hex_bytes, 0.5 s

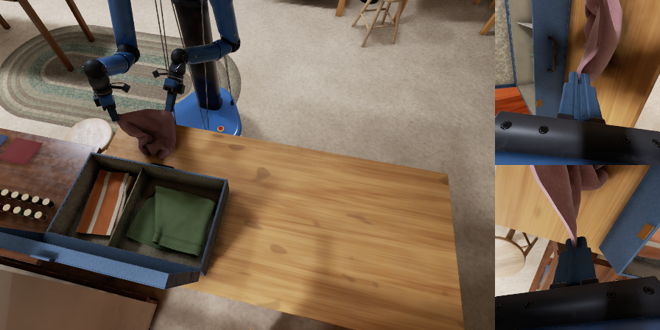R -581 996 781, 0 97 -25, 41 -23 -88, 3. L -361 1016 844, -25 58 -77, 18 81 55, 3. Base. Camera 1170, -1 88 48, 100 1 0

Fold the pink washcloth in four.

85079E6605BD831AA4FFF77E66875F83E7DA7EFFF6800800800
